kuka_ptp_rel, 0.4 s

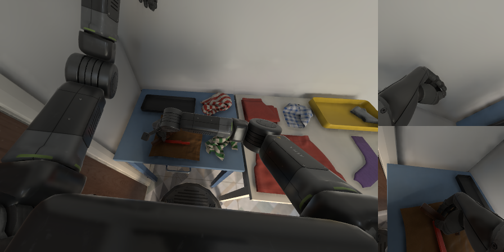R joints 61 2 -86 91 41 -68 46, 367 171 812, -15 -3 -99, 69 71 -12, 13, tips 15 33 125, 21 61 126, 3 61 125, -12 60 122, -27 57 110. L joints 87 11 -23 63 21 -91 15, 689 194 1231, 26 0 -97, -97 0 -26, 0, tips 15 -42 124, 22 -52 125, 4 -50 125, -12 -51 122, -28 -53 109. Torso joints 299. Base. Head 5 55. Camera 82 8 1377, 54 5 -84, 9 -100 0

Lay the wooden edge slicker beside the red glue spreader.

R: PTP_REL {A1 -0.24, A2 1.54, A3 0.06, A4 0.87, A5 0.07, A6 0.47, A7 -0.52}
R: GRIP(0.1)
L: GRIP(0.3)
